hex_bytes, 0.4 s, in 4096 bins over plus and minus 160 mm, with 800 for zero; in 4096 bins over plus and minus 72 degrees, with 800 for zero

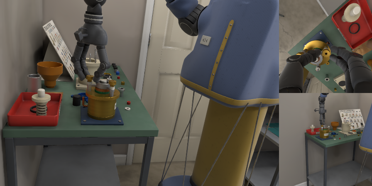R -143 241 818, 0 100 1, -88 0 48, 28, tips 0 -26 177, 15 24 179, -15 25 178. Camera 400, 4 33 94, 99 -13 0

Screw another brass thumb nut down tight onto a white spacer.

7E88167F87FF800367D0B800800800800800800800800800
